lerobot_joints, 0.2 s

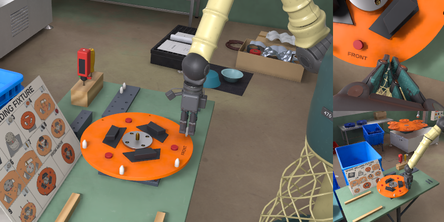R joints 149 12 10 123 -31 -31 69, 614 -209 120, 0 0 -100, -64 -76 0, 7. Torso joints 579. Base. Camera 1308 813 911, -44 -74 -51, -88 46 9
{"j1.pos": 149.1, "j2.pos": 12.4, "j3.pos": 9.5, "j4.pos": 122.8, "j5.pos": -30.8, "j6.pos": -31.1, "j7.pos": 69.2, "grip.pos": 7, "t1.pos": 579.1, "forward.pos": 0.0, "left.pos": 0.0, "turn_left.pos": 0.0}

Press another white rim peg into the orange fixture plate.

{"j1.pos": 148.5, "j2.pos": 12.2, "j3.pos": 9.3, "j4.pos": 122.7, "j5.pos": -30.9, "j6.pos": -30.4, "j7.pos": 69.1, "grip.pos": 0, "t1.pos": 579.0, "forward.pos": 0.0, "left.pos": 0.0, "turn_left.pos": 0.0}
